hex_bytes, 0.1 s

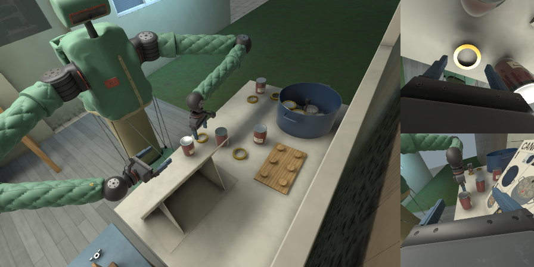R -264 629 538, 61 14 78, 78 0 -62, 110. L -109 784 811, 0 100 0, -50 0 -86, 87. Base. Camera 1621, -10 70 71, 99 14 0

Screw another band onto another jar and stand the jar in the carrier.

8008008008008008000008047FD86E800800800352800800800
